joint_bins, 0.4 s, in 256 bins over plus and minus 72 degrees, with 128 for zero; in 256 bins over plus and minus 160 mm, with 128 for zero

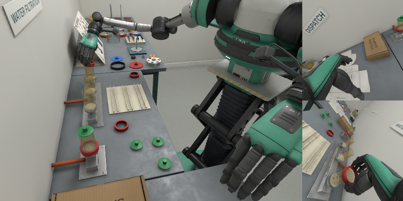R joints 14 56 18 65 94 -82 -93, 460 -558 167, 35 0 -94, 51 84 19, 54, tips 15 12 124, 21 81 125, 4 81 125, -12 75 122, -28 77 109. L joints 101 82 -93 130 66 -69 52, 439 269 287, 1 0 -100, -100 0 -1, 96, tips 15 12 123, 21 -106 124, 4 -106 125, -13 -107 122, -28 -104 102. Torso joints 327. Camera 714 330 585, -48 -64 -60, -82 57 3

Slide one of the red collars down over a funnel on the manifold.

140 130 116 121 123 125 132 106 128 128 128 128 128 128 128 128 128 128 128 128 128 128 128 128 128 128 128 128 128 128 255 128 128 128 128 128 128 128 128 128 128 128 128 128 128 128 128
